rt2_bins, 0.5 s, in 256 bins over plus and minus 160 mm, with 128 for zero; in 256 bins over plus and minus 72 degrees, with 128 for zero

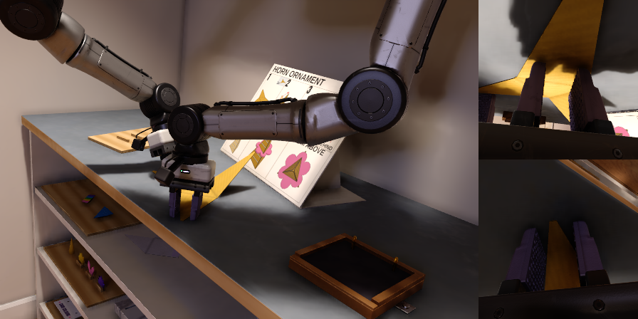R 92 124 13, -7 0 -100, 7 100 0, 30. L 269 173 24, -27 -39 -88, 83 -56 0, 26. Base. Camera -689 -8 382, 95 5 -31, 8 -99 11

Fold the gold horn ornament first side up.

0 128 128 135 128 129 128 188 128 128 128 128 128 128 184 128 128 128
